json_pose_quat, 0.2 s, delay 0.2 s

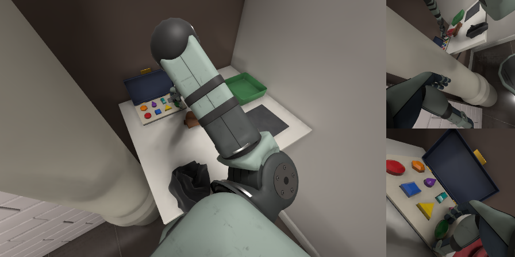R 542 -382 24, 0 1 -100, 98 -22 0, 44, tips 11 -1 104, 20 56 105, 6 55 105, -8 35 51. L 270 329 164, 1 0 -100, -58 82 -1, 81, tips 13 10 103, 18 -89 104, 3 -90 105, -11 -90 102. Base. Head -46 54. Camera 104 -51 552, 41 -42 -81, -72 -70 0
{"right": {"position": [0.542, -0.382, 0.024], "rotation": [0.004, -0.780, -0.626, -0.003], "gripper": 0.044, "thumb": [0.011, -0.001, 0.104], "index": [0.020, 0.056, 0.105], "middle": [0.006, 0.055, 0.105], "ring": [-0.008, 0.035, 0.051]}, "left": {"position": [0.270, 0.329, 0.164], "rotation": [0.003, -0.303, 0.953, -0.003], "gripper": 0.081, "thumb": [0.013, 0.010, 0.103], "index": [0.018, -0.089, 0.104], "middle": [0.003, -0.090, 0.105], "ring": [-0.011, -0.090, 0.102]}, "base": [0.000, 0.000, 0.000], "head": [-0.798, 0.948]}

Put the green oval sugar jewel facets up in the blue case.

{"right": {"position": [0.543, -0.383, 0.028], "gripper": 0.045, "thumb": [0.011, 0.000, 0.104], "index": [0.021, 0.058, 0.105], "middle": [0.005, 0.057, 0.105]}}
